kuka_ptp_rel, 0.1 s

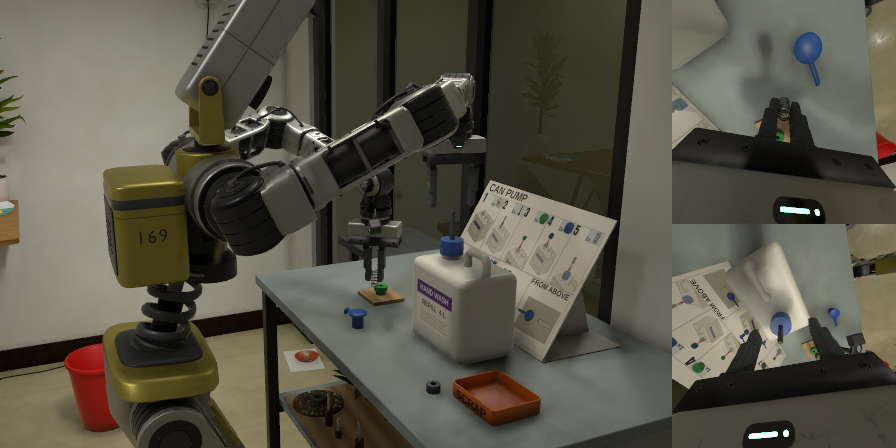R joints 116 4 -105 60 -61 92 156, 507 -5 297, -1 0 -100, -98 22 1, 66. L joints 102 42 -117 104 -86 70 -69, 433 184 95, -1 0 -100, -78 62 0, 16. Torso joints 389. Base. Camera -209 -1184 612, 36 90 -26, 93 -38 -1

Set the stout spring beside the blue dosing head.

R: PTP_REL {A1 -0.87, A2 -2.09, A3 -0.38, A4 -3.18, A5 -0.23, A6 0.09, A7 0.14}
L: PTP_REL {A1 -1.58, A2 -0.45, A3 -0.47, A4 -0.87, A5 -1.11, A6 -1.20, A7 -1.64}
L: GRIP(9.6)
